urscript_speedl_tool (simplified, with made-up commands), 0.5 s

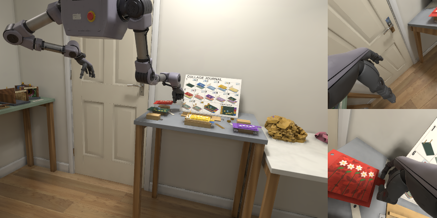R 110 338 1573, 0 100 1, 38 -1 92, 8, tips 15 29 109, 22 60 110, 5 43 68, -12 41 60, -27 39 54. L -537 184 1556, 0 100 0, -42 0 -91, 96, tips 15 12 123, 26 -105 124, 5 -106 125, -16 -106 122, -40 -102 103. Base. Camera 400, 2 24 97, 100 -7 0

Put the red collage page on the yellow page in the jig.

right: speedl(in_tool([-0.009, -0.005, -0.014, 0.00, 0.00, 0.00]), a=5)
right: rq_move(255)
right: set_thumb([0.000, 0.000, 0.000])
right: set_index([0.000, 0.000, 0.000])
right: set_middle([0.000, 0.000, 0.000])
right: set_ring([0.000, 0.000, 0.000])
right: set_little([0.000, 0.000, 0.000])
left: speedl(in_tool([0.000, 0.000, 0.000, 0.00, 0.00, 0.00]), a=5)
left: rq_move(0)
left: set_thumb([0.000, 0.000, 0.000])
left: set_index([0.000, 0.000, 0.000])
left: set_middle([0.000, 0.000, 0.000])
left: set_ring([0.000, 0.000, 0.000])
left: set_little([0.000, 0.000, 0.000])
set_base([0.000, 0.000, 0.000])
